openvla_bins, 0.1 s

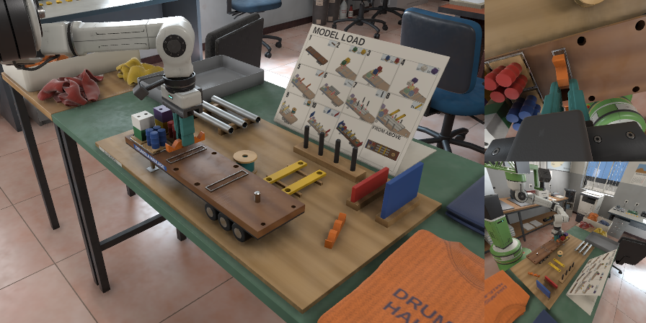R -130 -54 1046, 2 86 51, 60 40 -70, 13. Base. Camera 606, -2 -86 -51

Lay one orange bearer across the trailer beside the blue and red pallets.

128 130 130 127 124 125 0 128 128 128
